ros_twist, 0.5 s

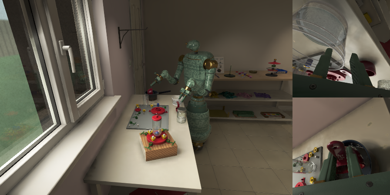R 639 -89 951, 83 -8 -54, -39 -78 -49, 20. L 488 270 860, 57 -4 -82, -10 99 -11, 36. Base. Camera 1478 1540 1525, -40 -84 -37, -90 44 -4

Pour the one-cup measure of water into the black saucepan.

right_twist: {linear: {x: -0.022, y: 0.013, z: 0.086}, angular: {x: -0.16, y: -0.32, z: 0.12}}
right_gripper: {position: 0.000}
left_twist: {linear: {x: 0.000, y: 0.000, z: 0.000}, angular: {x: 0.00, y: 0.00, z: 0.00}}
left_gripper: {position: 0.036}
cmd_vel: {linear: {x: 0.000, y: 0.000}, angular: {z: 0.000}}
